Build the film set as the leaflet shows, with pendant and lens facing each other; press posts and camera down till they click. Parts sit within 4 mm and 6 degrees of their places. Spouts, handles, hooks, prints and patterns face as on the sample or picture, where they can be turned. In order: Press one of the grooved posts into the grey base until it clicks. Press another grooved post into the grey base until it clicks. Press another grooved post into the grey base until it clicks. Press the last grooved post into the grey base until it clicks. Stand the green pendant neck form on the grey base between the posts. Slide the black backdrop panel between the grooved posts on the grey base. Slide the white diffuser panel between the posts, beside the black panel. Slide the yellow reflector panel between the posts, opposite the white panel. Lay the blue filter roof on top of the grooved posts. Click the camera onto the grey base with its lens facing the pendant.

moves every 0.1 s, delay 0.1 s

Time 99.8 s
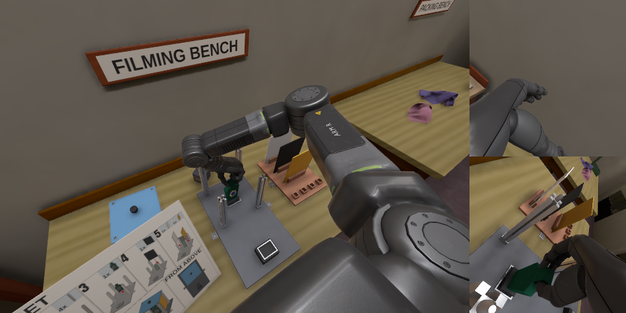C547 R497638350509599485583501555020t515529624i524564625m506564625r490543555l478542551e543562345 L357551279532534589595488470096t515512623i521394624m504394625r487393622l472396602e382601194 E469546

R501500501499502500500
R501502501498504499500e496496500
R501504501
R501504500e495495500
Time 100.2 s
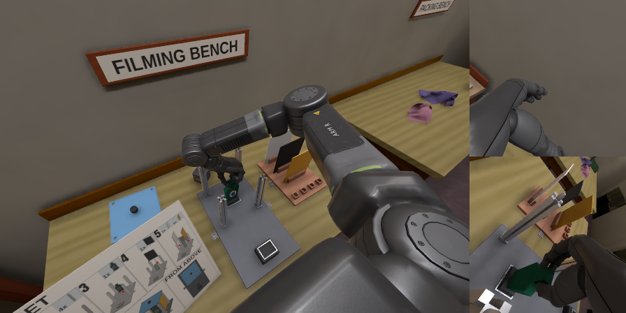C547 R496640350509598483585501552020t515529624i524564625m506564625r490543555l478542551e542562344 L357552279532534589595488470096t515512623i521394624m504394625r487393622l472396602e383602194 E469546

R501505499e497498500
R501504500
hold
hold
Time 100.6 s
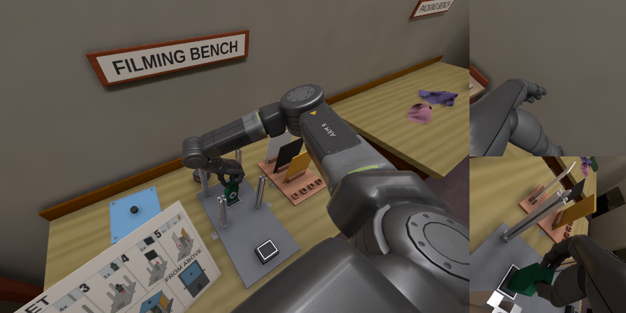C547 R496642350510598483585501552020t515529624i524564625m506564625r490543555l478542551e541562344 L357552279532534589595488470096t515512623i521394624m504394625r487393622l472396602e383602194 E469546

hold
Rt501511497i500496499m500495498
Rt501505499i500498500m500498499
Rt500499500i500501500m500501500
hold
R501499499t500498500i500502500m500502500
R501497500t500498500i500502500m500502500
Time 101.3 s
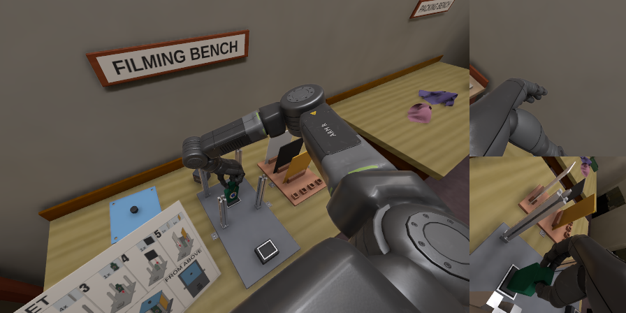C547 R496642350509598483585501552024t515527625i524566625m506566625r490543555l478542551e541562345 L357552279532534589595488470096t515512623i521394624m504394625r487393622l472396602e383602194 E469546

R500489501t500496500i500504500m500504500
R499477503t500493500i500506500m500506500r500499502l500498503
R499463503r500498506l500499503e499469501
R500452502r500499505l501498506e497452499
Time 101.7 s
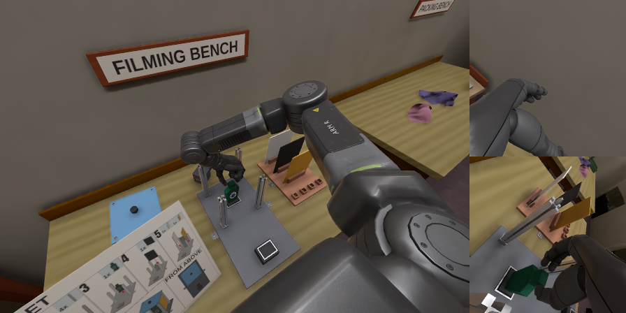C547 R496636351509598483585501552034t515522625i524571625m506571625r490542556l478541552e541560345 L357552279532534589595488470096t515512623i521394624m504394625r487393622l472396602e383602194 E469546

R500445501t500499500r500499507l501499503e499446496
R501446501m500501500e503454494
R501453501r500499504l500500502e503462493
R501466501r500500502e500471493
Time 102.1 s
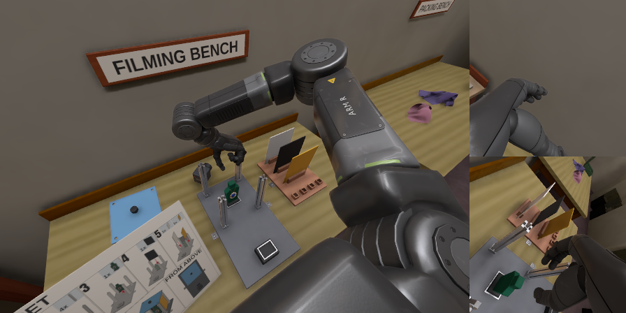C547 R495614352509598484585501552038t515520625i524573625m506573625r490540564l479540556e542540344 L357552279532534589595488470096t515512623i521394624m504394625r487393622l472396602e383602194 E469546

R501482500r500500502e498482495
Rl500500502
hold
hold
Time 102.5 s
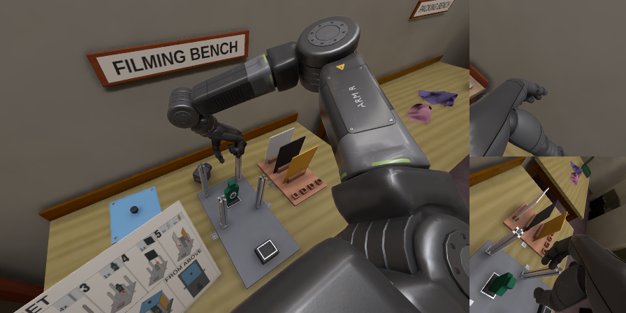C547 R495607352509598483585501552038t515520625i524573625m506574626r490540566l478540559e542531341 L357552279532534589595488470096t515512623i521394624m504394625r487393622l472396602e383602194 E469546

Rl501499501
hold
R502499501
hold
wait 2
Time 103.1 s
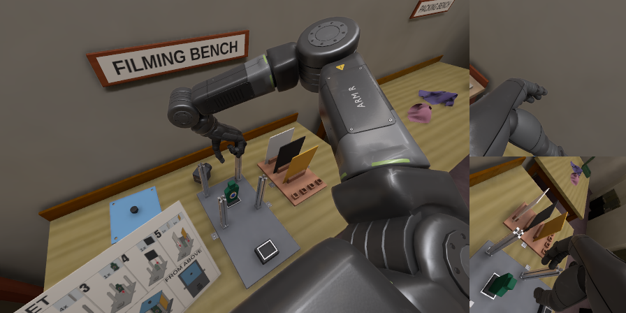C547 R495607352509598483585501552038t515520625i524573625m506574626r490540566l479539560e542531341 L357552279532534589595488470096t515512623i521394624m504394625r487393622l472396602e383602194 E469546

B496500500
B486500500
B471500500
B457500500
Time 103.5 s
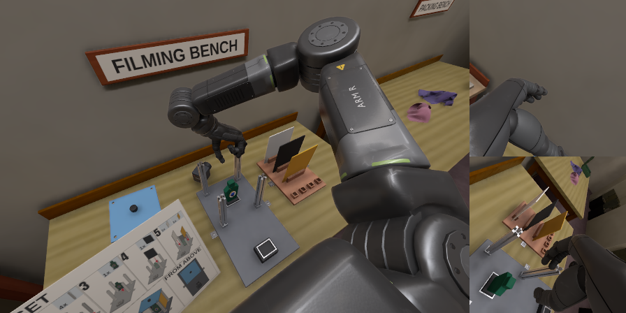C547 R496608351510598483585501552038t515520625i524573625m506574626r490540566l479539560e542531340 L357553279532534588595488470096t515512623i521394624m504394625r487393622l472396602e383602193 E469546

B447501499
B444501499
B447500499
B456500500
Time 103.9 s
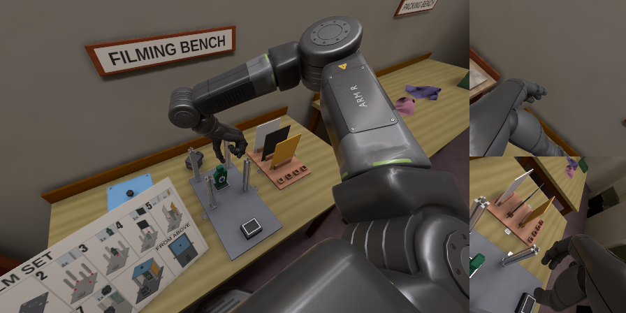C546 R495607352509598484585501552038t515520625i524573625m506574626r490540566l479539560e541531343 L357551279532533589595488470096t515512623i521394624m504394625r487393622l472396602e382602195 E469546

B470500500
B485500500
hold
hold
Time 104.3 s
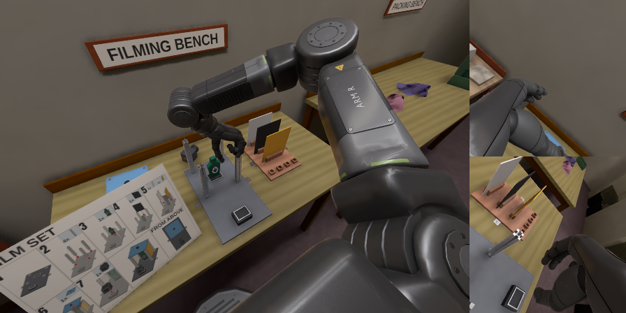C546 R495607353509598484585501552038t515520625i524573625m506574626r490540566l479539560e540532343 L356552280532534589595488470096t515512623i521394624m504394625r487393622l472396602e382602196 E469546

hold
hold
hold
hold
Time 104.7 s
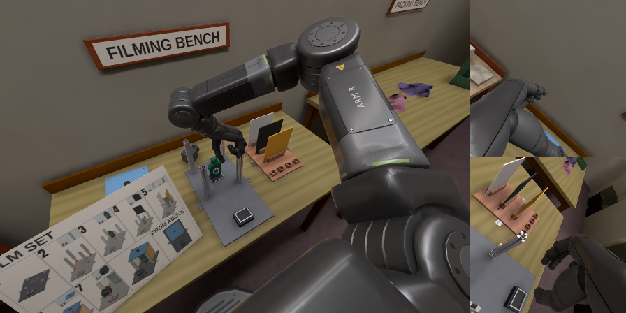C547 R496608352509598483585501552038t515520625i524573625m506574626r490540566l479539560e542531341 L357552279532534589595488470096t515512623i521394624m504394625r487393622l472396602e383602194 E469546

hold
hold
hold
hold
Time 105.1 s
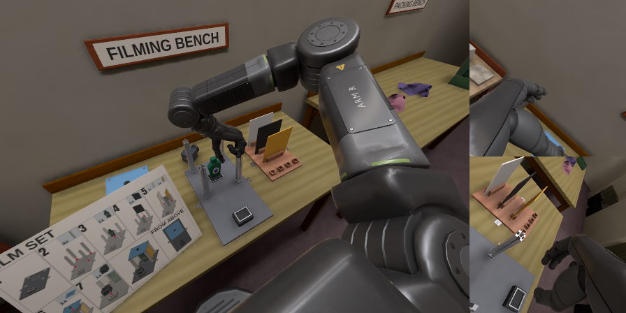C547 R495607352509598483585501552038t515520625i524573625m506574626r490540566l479539560e542531341 L357552279532534589595488470096t515512623i521394624m504394625r487393622l472396602e383602194 E469546

R503499502500496499500t500504500i500497500m500496500
R505500505499492499500t500505500i500496500m500495500
R507500510498487498500t500501500i500501500m500499500
R510501517498483497500t500505499i500498500m500498499r500500499l500500499
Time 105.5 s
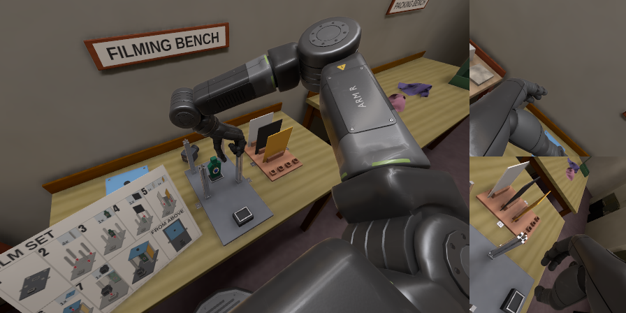C547 R497608355513598483579500561031t515524625i524570625m506570626r490540566l479539560e543531342 L357552279532534589595488470096t515512623i521394624m504394625r487393622l472396602e383602194 E469546

R514502524498481496500t500501500m500499500r500500499l500501500
R518504529498480496500t500504499i500498500m500497499
R521506535499480497500t500507498i499497499m500496499r500501498l500500498
R523507539499481497500t500499500i500499500m500499500r500500501l500499500e520501499
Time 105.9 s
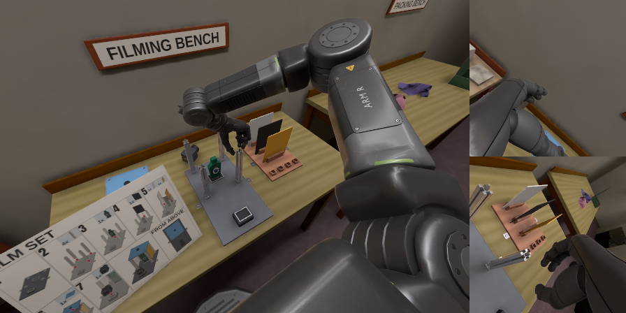C547 R502609364522596485562499579027t515526624i524569625m506568625r490540566l479540560e547532342 L357552279532534589595488470096t515512623i521394624m504394625r487393622l472396602e383602194 E469546

R525508542499481496500m500501501r500500501e522507500
R526509542500480496500l500500501e526516501
R527511542500480496500e528522501
R527511542501481496500e530524499
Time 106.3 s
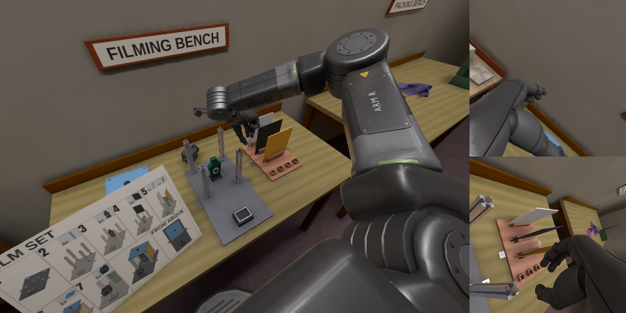C547 R513613382531595491537497593028t515525624i524568625m506568625r490540566l478539559e557535342 L357552279532534589595488470096t515512623i521394624m504394625r487393622l472396602e383602194 E469546

R528510542501481496500e529521497
R529509542501480496500
R529507542502480496500e524515495
R528505541502481497500e523514494
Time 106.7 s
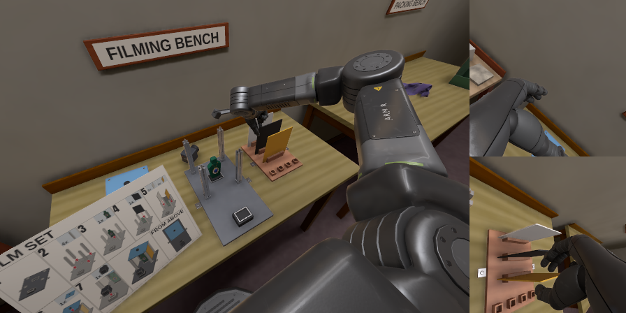C547 R526617403539592502506495600028t515525624i524568625m506568626r490540566l478539559e570545340 L357552279532534589595488470096t515512623i521394624m504394625r487393622l472396602e383602194 E469546

R528504539502481497500
R525502535503480497500
R521502529503480497500
R517502523503480497500
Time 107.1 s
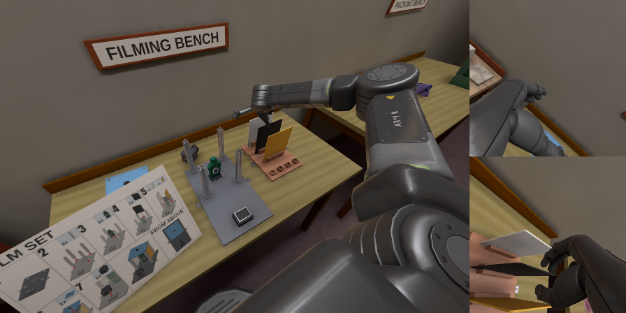C547 R536619418542589516477493597028t515525624i524568625m506568626r490540566l478539559e577548337 L357552279532534589595488470096t515512623i521394624m504394625r487393622l472396602e382602194 E469546

R512503516503480497500
R508503510503481497500
R505503504503485498500
R503503501502490499500e511508495
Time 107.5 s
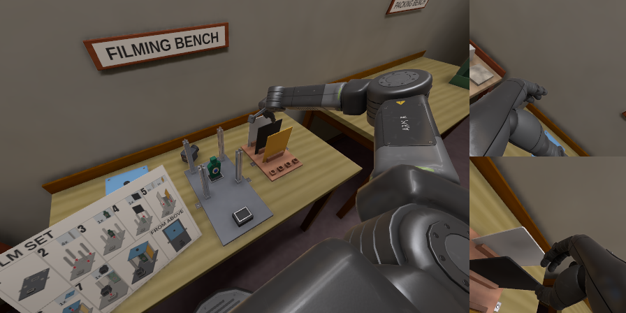C547 R540620424540587529454491589028t515525624i524568625m506568626r490540566l478539559e582550336 L357552279532534589595488470096t515512623i521394624m504394625r487393622l472396602e382602194 E469546

R501501499501495500500
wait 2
R500499500
hold
R500500499t500502500i500498500m500497500
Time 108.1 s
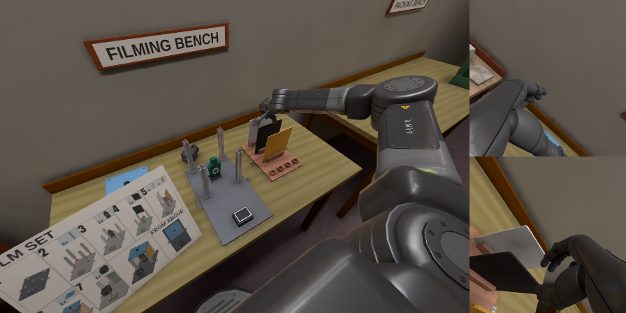C547 R540621424538586533449490585028t515525624i524568625m506568626r490540566l478539559e585552334 L357552279532534589595488470096t515512623i521394624m504394625r487393622l472396602e382602194 E469546

R500505500t500505500i500496500m500495500
R500511501i500496500m500495500
R501516502t500504500i500496500m500494500
R501519502t500504500i500496500m500494500
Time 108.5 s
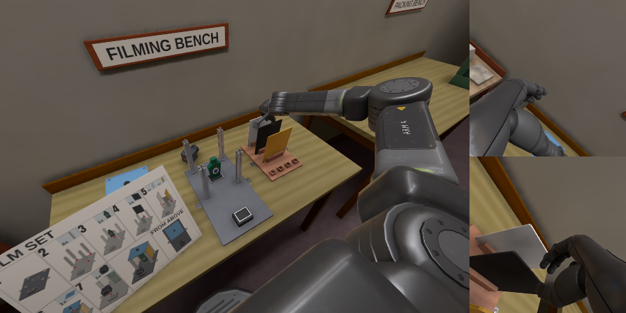C547 R540626425538586533449490585019t515530624i524564625m506563626r490540566l478539559e583554335 L357552279532534589595488470096t515512623i521394624m504394625r487393622l472396602e382602194 E469546

R502518501i500496500m500494499
R501514500t500503500i500496500m500494499
Rt500504500i500496500m500495500
R500501499i500495500m500496500
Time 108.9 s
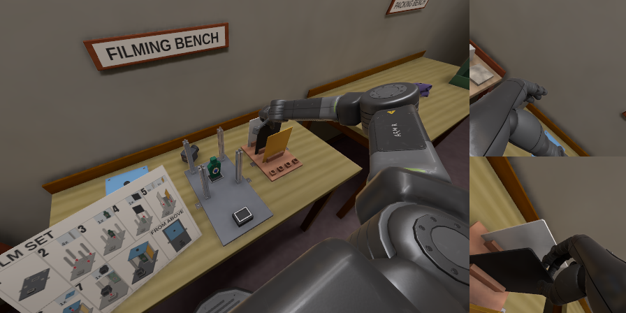C547 R541632425538586533449491585011t515533624i524560625m506556625r490540566l478539559e582556336 L357552279532534589595488470096t515512623i521394624m504394625r487393622l472396602e382602194 E469546

Rt500504500i500495500m500496500
Rt500504500i500495500m500496500
Rt500504500i500495500
Rt500502499i499499499m500499499
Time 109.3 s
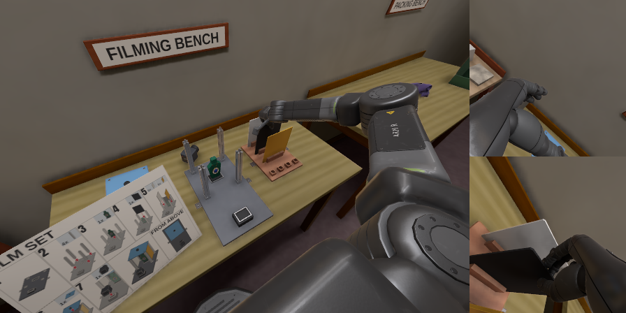C547 R541632425538586533449490585002t515537625i524553626m506552626r490540566l478539559e581557336 L357552279532534589595488470096t515512623i521394624m504394625r487393622l472396602e382602194 E469546

Rt501509497i499497498m500496497r500500498l501500499
Rt502517493i498494497m499492495r500500497l501500497
Rt502518493i498493497m499491495
R500498499i498493497m499490495r500500497
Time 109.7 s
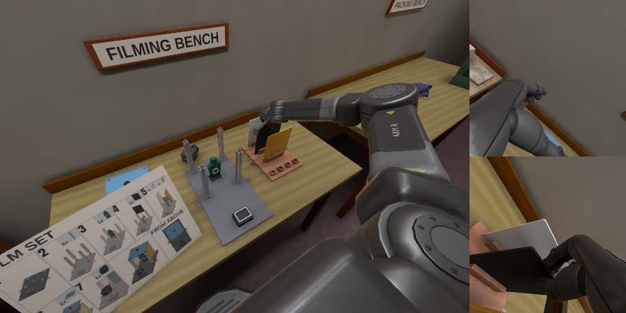C547 R541632425538586533449490585000t516539623i523552624m506552625r490540564l479539557e581557336 L357552279532534589595488470096t515512623i521394624m504394625r487393622l472396602e382602194 E469546

R500492499r500500497l501500498
R500483499i499493497l501501498
R500472500r500500497l500501498e505487497 Le500501500
R500467499r500500497l500500498e505485497
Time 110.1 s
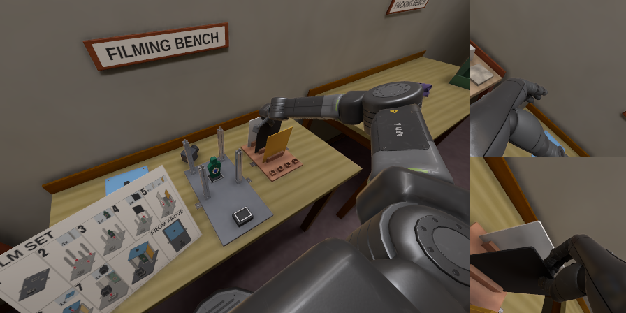C547 R541626425538586533449490585000t515539624i523552624m506552625r490540561l479540555e583554335 L357552279532534589595488470096t515512623i521394624m504394625r487393622l472396602e382602194 E469546

R500469499
R500478499500500499500r500501497l500501498
R501488499
hold
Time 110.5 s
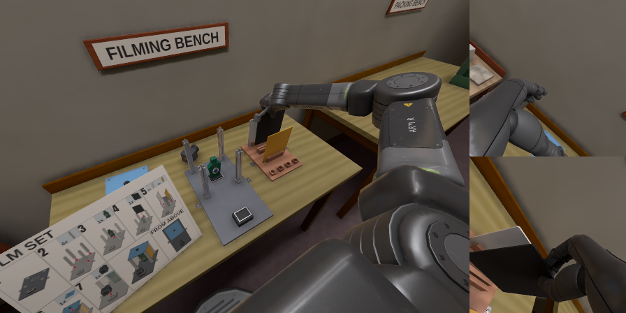C547 R541617425539586533449491585000t516539624i523552624m506551625r491541557l479541552e585550334 L357552279532534589595488470096t515512623i521394624m504394625r487393622l472396602e382602194 E469546

Rt501517493r499501499l500501499
R500498500
R499497499
R493490496r500501499
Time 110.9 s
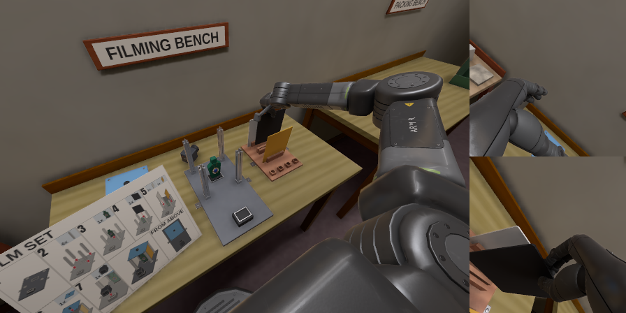C547 R541617425539586533449491585000t516539623i523552624m506551625r490542557l478542552e585550334 L357552279532534589595488470096t515512623i521394624m504394625r487393622l472396602e382602194 E469546

R484482492500499500500
R472474486
R462469480499499500500
R457467478499499500500e485484506
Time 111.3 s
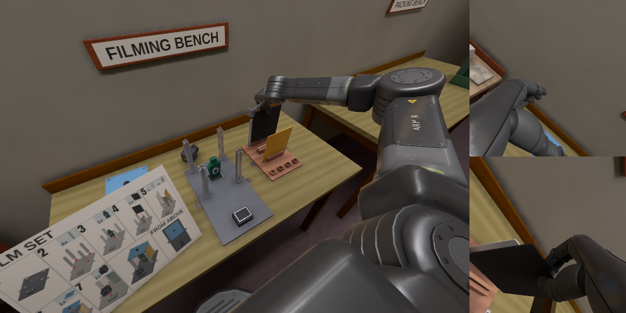C547 R530607420538586533448491585000t516539623i523552624m506551625r490542556l478542551e583547335 L357552279532534589595488470096t515512623i521394624m504394625r487393622l472396602e382602194 E469546

R456467477499499500500e483482506
R457468477e481482506
R457467476499499500500
R459467475499498499500
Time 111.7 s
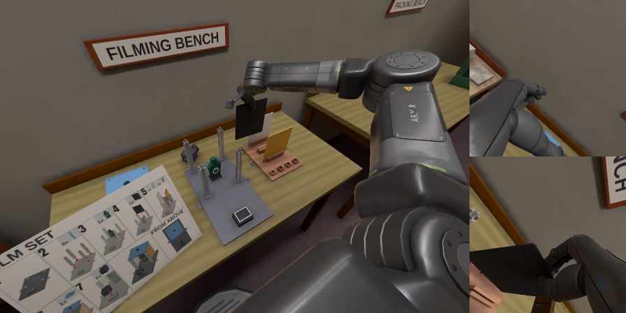C547 R512594411538587533446492584000t516539623i523552624m506551625r490542556l478542551e575540337 L357552279532534589595488470096t515512623i521394624m504394625r487393622l472396602e383602194 E469546

R459466475499498499500
R458469477498498500500e473481504
R455472480498497500500e467481504
R451477486e460483504
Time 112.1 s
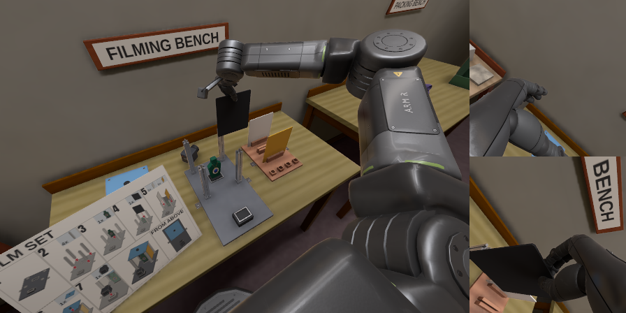C547 R496583402537587532444494583000t516539623i523552624m506551625r490542556l478542551e567535339 L357552279532534589595488470096t515512623i521394624m504394625r487393622l472396602e383602194 E469546

R448482490499498500500
R447486492t500516493r500501500
R451491493
R467497495500499500500
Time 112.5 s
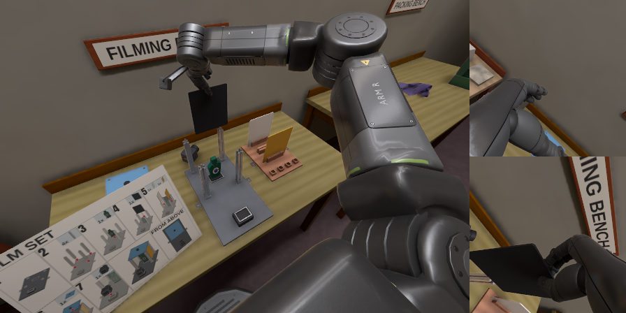C547 R472576398537587532442495581000t516539623i523552624m506551625r490543556l478542551e544529341 L357552279532534589595488470096t515512623i521394624m504394625r487393622l472396602e383602194 E469546

R483502498
R496506500
R501506500
R502503500
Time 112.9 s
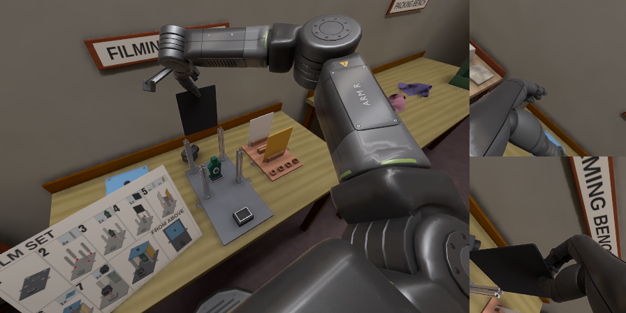C547 R467578398537587532441495581000t516539623i523552624m506551625r490543556l478542551e540530341 L357552279532534589595488470096t515512623i521394624m504394625r487393622l472396602e383602194 E469546

hold
R501499499
hold
hold
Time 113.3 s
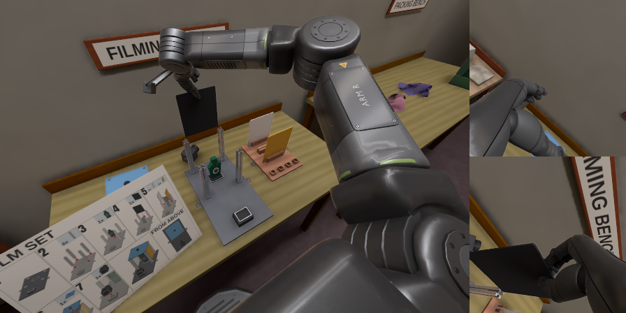C547 R467578398537587532441495581000t516539623i523552624m506551625r490543556l478542551e540531341 L357552279532534589595488470096t515512623i521394624m504394625r487393622l472396602e383602194 E469546

R503500500
R503502499
R503504499500499500500
R502504499
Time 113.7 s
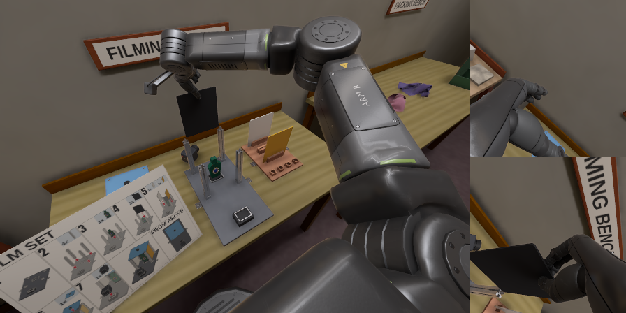C547 R467579398537587532441495580000t516539623i523552624m506551625r490543556l478542551e541531341 L357552279532534589595488470096t515512623i521394624m504394625r487393622l472396602e383602194 E469546

R502504499
R502504499
R502504500e500500500
R501504500e500498499
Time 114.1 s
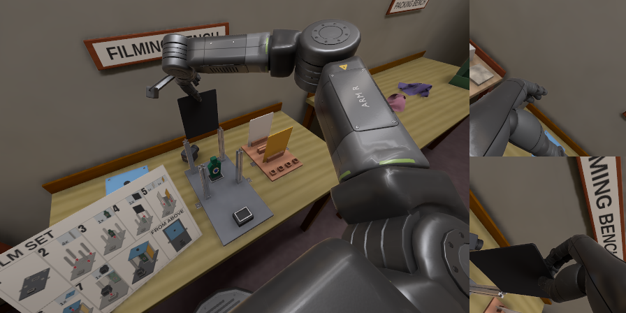C547 R468581397537587532441495580000t516539623i523552624m506551625r490543556l478542551e541532341 L357552279532534589595488470096t515512623i521394624m504394625r487393622l472396602e383602194 E469546

R501503500
R501504499
R502504499
R502504499
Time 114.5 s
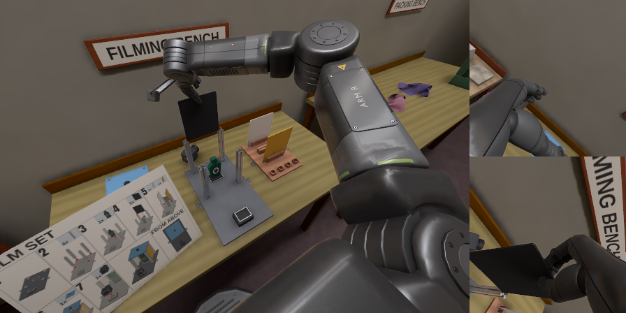C547 R467584397537587532441495580000t516539623i523552624m506551625r490543556l478542551e541532341 L357552279532534589595488470096t515512623i521394624m504394625r487393622l472396602e383602194 E469546

R502504500
R501504500
Rt500516494
R502500499
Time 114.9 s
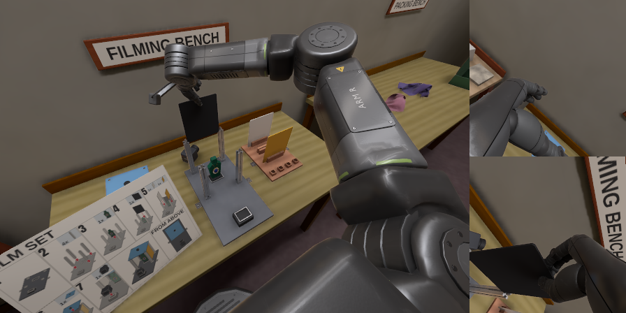C547 R467586398537587532441495580000t516539623i523552624m506551625r490543556l478542551e540533342 L357552279532534589595488470096t515512623i521394624m504394625r487393622l472396602e383602194 E469546

R502499499
hold
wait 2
R501506500
R501514500
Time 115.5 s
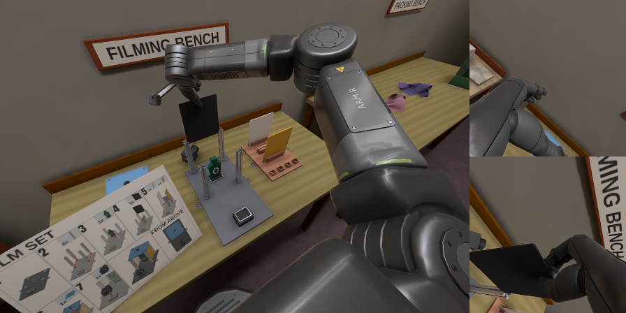C547 R467587398537587533441495580000t516539623i523552624m506551625r490543556l478542551e540533342 L357552279532534589595488470096t515512623i521394624m504394625r487393622l472396602e383602194 E469546

R501523500500499500500
R501529500
R501535500
R501539499e495518503
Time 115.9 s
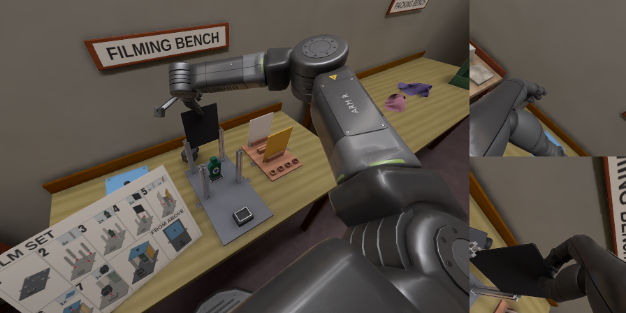C547 R467597398537587533440495580000t516539623i523552624m506551625r490543556l478542551e540538343 L357552279532534589595488470096t515512623i521394624m504394625r487393622l472396602e383602194 E469546

R501540499500500501500e495516502
R502539499
R502539500
R501538500
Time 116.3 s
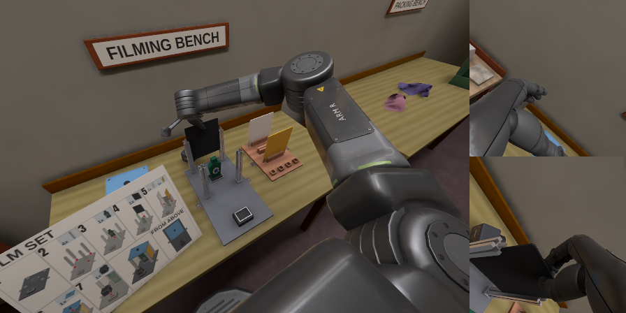C547 R467614398536587533440495580000t516539623i523552624m506551625r490543556l478542551e538545344 L357552279532534589595488470096t515512623i521394624m504394625r487393622l472396602e383602194 E469546

R501531500
R501521499
R501512500
R501508500
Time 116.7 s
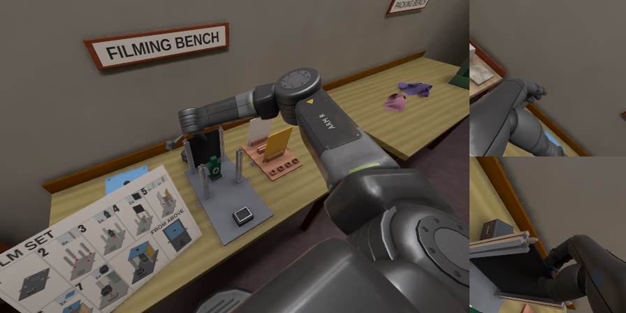C547 R467627398536587533440495580000t516538623i523552624m506551625r490543556l478542551e536554344 L357552279532534589595488470096t515512623i521394624m504394625r487393622l472396602e383602194 E469546

Re496500500
hold
hold
hold
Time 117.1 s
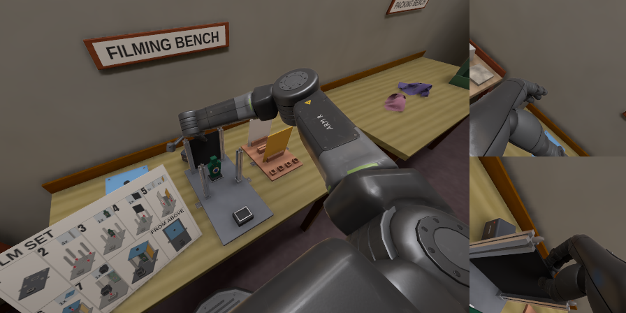C547 R467627398536587533440495580000t515538623i523552624m506551624r490543556l478542551e535553344 L357552279532534589595488470096t515512623i521394624m504394625r487393622l472396602e383601194 E469546

R501500500t500512496i499495498m499494497
Rt500504499i500498500m500498499
Rt500499500i500501500m500501500
R502501500t500499500i500502500m500502500
Rt500499500i500502500m500502500
R502499500t500498500i500503500m500503500
R502489500t500494500i500506500m500507500r500499501l500499501
R503479500t500487500i500512501m500514501r500500503l500498504
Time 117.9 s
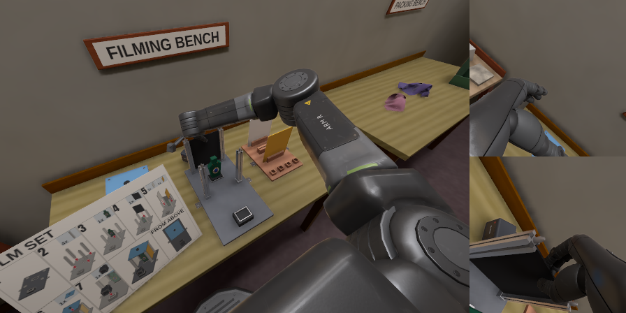C547 R467628398536587533440495580003t515536624i523554625m506553625r490543556l478542551e535554344 L357552279532534589595488470096t515512623i521394624m504394625r487393622l472396602e383601194 E469546

R508476503t500490500i500512501m500513501r500499504l500499503
R517479508500501500500t500495500r500499503l501498503
R530479516501502500500r500497504l501499504e525487500
R541481522501502500500r500498504l501499504e531489500
